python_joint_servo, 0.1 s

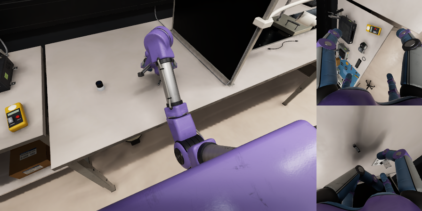R joints 25 -7 105 26 -127 60, 676 -272 78, 46 -20 -86, 80 -33 50, 15, tips 0 35 123, 44 0 177, 0 69 181, -44 0 177. L joints 24 116 134 -111 87 -88, 473 416 362, 53 19 -82, -18 -93 -33, 195, tips 0 110 179, 110 0 179, 0 -110 179, -110 0 179. Camera 89 -28 601, 56 -23 -80, -38 -93 0
right.servo_j([0.440, -0.130, 1.835, 0.447, -2.210, 1.051])
right.gripper.move(0.015)
right.move_thumb(0.000, 0.035, 0.123)
right.move_index(0.044, 0.000, 0.177)
right.move_middle(0.000, 0.069, 0.181)
right.move_ring(-0.044, 0.000, 0.177)
left.servo_j([0.411, 2.031, 2.343, -1.936, 1.512, -1.536])
left.gripper.move(0.195)
left.move_thumb(0.000, 0.110, 0.179)
left.move_index(0.110, 0.000, 0.179)
left.move_middle(0.000, -0.110, 0.179)
left.move_ring(-0.110, 0.000, 0.179)

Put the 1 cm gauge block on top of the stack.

right.servo_j([0.379, -0.131, 1.863, 0.462, -2.193, 1.031])
right.gripper.move(0.016)
right.move_index(0.045, 0.000, 0.178)
left.servo_j([0.410, 2.034, 2.344, -1.935, 1.511, -1.534])
